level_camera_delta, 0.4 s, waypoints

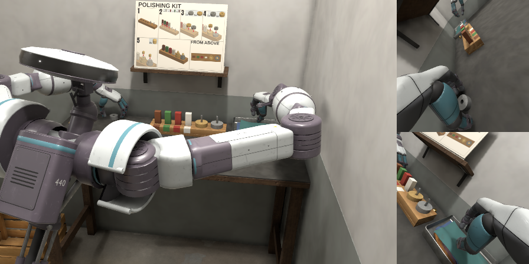R 291 659 1597, -7 92 37, -27 -38 88, 25, tips 21 35 153, 30 80 155, 5 81 154. L -424 755 1798, -3 98 18, -99 0 -14, 70, tips 21 -12 153, 30 -102 155, 5 -103 154. Base. Camera 1582, 1 43 91, 100 -3 0

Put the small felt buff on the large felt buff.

R500500500t500500500m501501500 L500500500500500500483t500489500i500510500m500509500 B500500500
